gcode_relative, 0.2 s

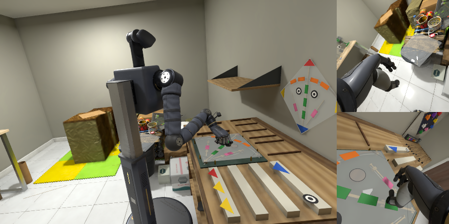R 239 -441 917, -2 -8 -100, -25 -97 8, 15, tips 17 25 106, 17 69 107, 6 43 74, -10 40 66, -21 39 60. L 400 439 1064, 0 0 -100, 0 -100 0, 33, tips 15 -23 125, 24 -71 126, 6 -71 125, -10 -40 66, -21 -39 59. Base. Camera -640 -823 1427, 71 65 -27, 65 -76 -11

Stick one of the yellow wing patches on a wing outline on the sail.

T1 G91 G1 X-43.8 Y-20.8 Z1.1 A0.6 B0.0 C-4.1 S15.5
